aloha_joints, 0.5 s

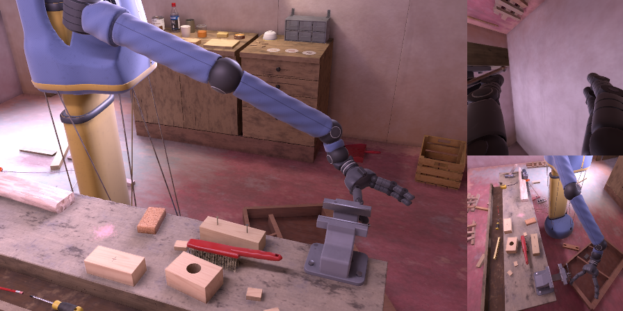R joints 73 10 -125 30 -41 -51 83, 1165 -433 920, 63 -72 -29, 77 62 11, 152, tips 0 -91 177, 15 90 178, -15 90 178. Torso joints 879. Camera 961 -1670 1775, -21 85 -49, 97 22 -3
[1.277, 0.175, -2.173, 0.520, -0.713, -0.891, 1.457, 1.00, 0.000, -0.091, 0.177, 0.015, 0.090, 0.178, -0.015, 0.090, 0.178, 0.879]

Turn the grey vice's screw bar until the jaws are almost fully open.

[1.265, 0.260, -2.149, 0.745, -0.760, -1.045, 1.580, 1.00, 0.000, -0.091, 0.177, 0.015, 0.090, 0.178, -0.015, 0.090, 0.178, 0.879]
